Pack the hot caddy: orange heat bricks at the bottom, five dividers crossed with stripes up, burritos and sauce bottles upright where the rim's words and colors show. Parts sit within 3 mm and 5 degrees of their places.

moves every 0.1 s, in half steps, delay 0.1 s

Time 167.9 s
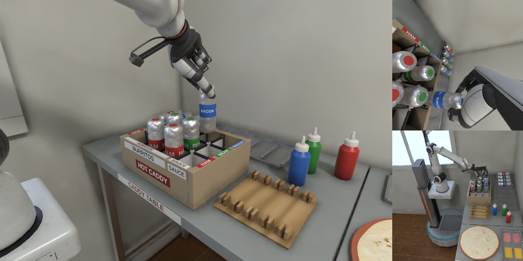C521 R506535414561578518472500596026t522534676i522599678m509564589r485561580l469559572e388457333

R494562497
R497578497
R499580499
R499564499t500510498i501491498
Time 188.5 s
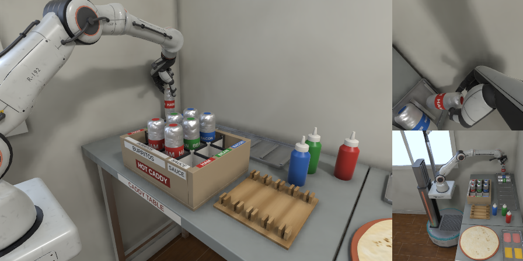C521 R465556524529591530428500570026t521535676i522601678m509564589r486561579l469560572e424487394

R490458418501536499500
R490462415500538497500
R492466414499538499500
R491470416499538499500
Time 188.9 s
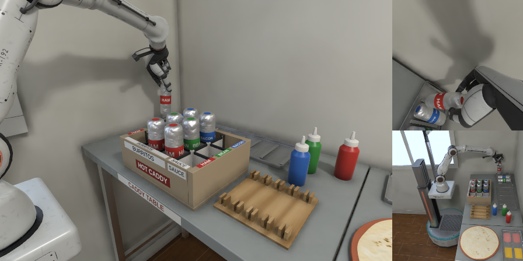C521 R463548507536590523449499586026t521535676i522601678m509564589r486561579l469560572e414469376

R493472418499538499500
R493474421499536496500
R494476425499534496500
R494478428497534497500
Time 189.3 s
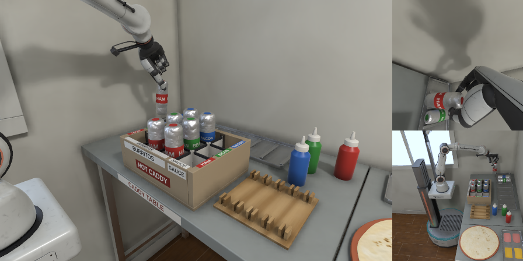C521 R461542489542590513475498597026t521535676i522601678m509564589r486561579l469560572e404461358

R496478429497534497500
R494478428497534497500
R493480424497536497500
R496480421497538497500
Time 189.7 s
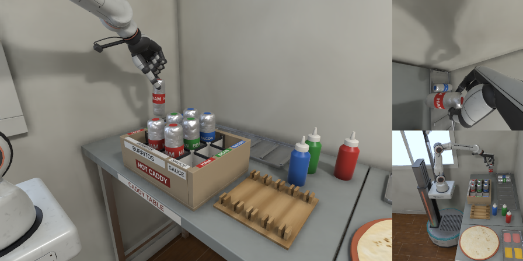C521 R460538473545589502499498600026t521535676i522601678m509564589r486561579l469560572e397458345

R497478419497538497500
R496480418497538497500
R497482417496540496500
R497482419494540497500
